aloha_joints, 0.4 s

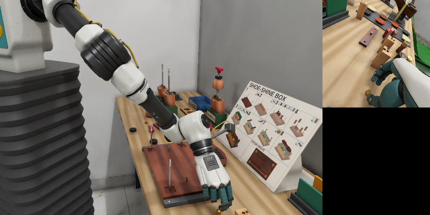R joints -43 61 67 35 -53 140, 36 -760 49, 10 -9 -99, -69 -73 0, 26, tips 15 26 125, 23 68 125, 7 67 126, -10 40 66, -21 39 60. Torso joints 453. Base. Camera -566 -940 536, 80 50 -33, 53 -85 -1
[-0.748, 1.062, 1.167, 0.603, -0.926, 2.436, 0.27, 0.015, 0.026, 0.125, 0.023, 0.068, 0.125, 0.007, 0.067, 0.126, -0.010, 0.040, 0.066, -0.021, 0.039, 0.060, 0.453, 0.000, 0.000, 0.000]

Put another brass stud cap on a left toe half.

[-0.734, 1.055, 1.151, 0.607, -0.928, 2.424, 0.27, 0.015, 0.026, 0.125, 0.023, 0.067, 0.126, 0.007, 0.067, 0.126, -0.010, 0.040, 0.066, -0.021, 0.039, 0.060, 0.453, 0.000, 0.000, 0.000]
